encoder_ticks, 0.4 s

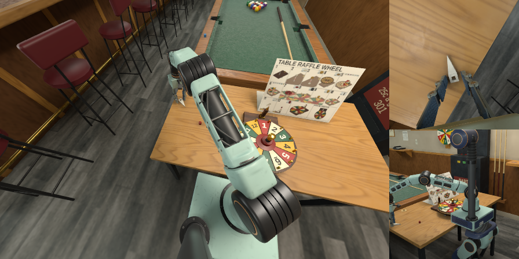R joints -41 66 -12 51 12 64 -12, 573 393 22, 0 0 -100, -68 74 0, 42. Torso joints 340. Base. Camera -14 151 660, 50 12 -86, 24 -97 0
1583,2804,1915,2628,2184,2772,1914,42,340,0,0,2048

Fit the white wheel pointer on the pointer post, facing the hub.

1583,2803,1914,2628,2183,2773,1915,10,340,0,0,2048
